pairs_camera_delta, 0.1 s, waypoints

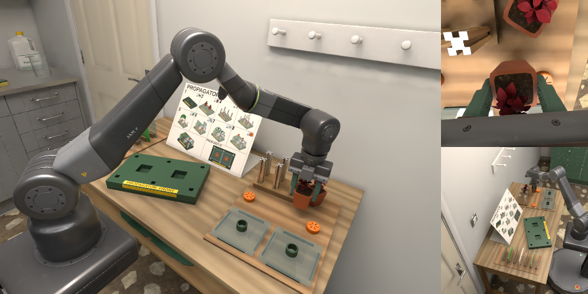R 256 141 784, -4 87 50, 87 28 -42, 54. Base. Camera 600, 4 -87 -50

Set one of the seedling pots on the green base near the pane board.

position x=-3 y=-5 z=-1 rotation rx=+0.1 ry=+0.3 rz=+0.5 grip=-4 | base forward=+0 left=+0 turn_left=+0.0
